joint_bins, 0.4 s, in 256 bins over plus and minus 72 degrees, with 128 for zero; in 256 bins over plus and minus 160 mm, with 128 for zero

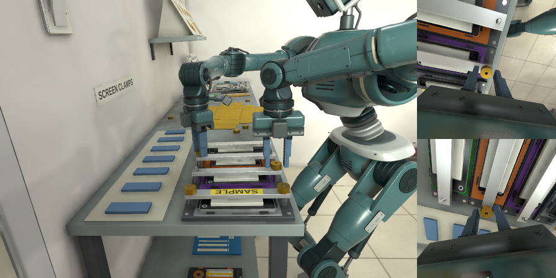R joints 93 -9 -93 49 -85 90 -133, 525 86 56, -1 0 -100, -19 98 0, 33. L joints 122 58 -124 125 -79 76 133, 366 234 57, 0 -1 -100, -95 31 0, 33. Torso joints 296. Base. Camera 639 795 343, -18 -92 -34, -97 22 -7

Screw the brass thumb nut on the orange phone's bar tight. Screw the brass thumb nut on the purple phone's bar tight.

128 128 128 129 128 128 125 31 125 129 132 128 127 130 131 31 128 128 128 128
